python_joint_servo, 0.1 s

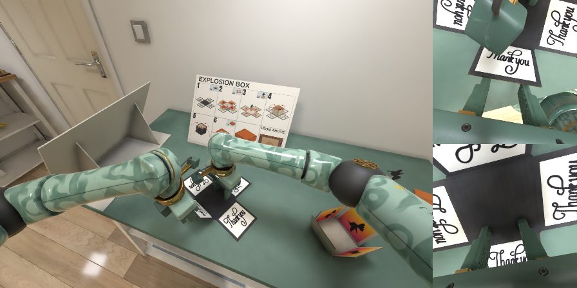R joints 78 12 -85 80 101 -105 -33, 507 -23 814, 1 -1 -100, 72 70 1, 40. L joints 69 33 -74 124 98 -113 73, 405 80 875, 14 -14 -98, -74 -67 -1, 41. Torso joints 284. Base. Camera 171 -1 1327, 75 -1 -66, -1 -100 0
right.servo_j([1.354, 0.204, -1.475, 1.390, 1.762, -1.836, -0.584])
right.gripper.move(0.040)
left.servo_j([1.213, 0.584, -1.298, 2.158, 1.714, -1.978, 1.272])
left.gripper.move(0.041)
torso.move(0.284)
base.move(0.000, 0.000, 0.000)

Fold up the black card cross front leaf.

right.servo_j([1.338, 0.204, -1.477, 1.388, 1.746, -1.818, -0.593])
left.servo_j([1.218, 0.526, -1.292, 2.082, 1.686, -1.961, 1.274])
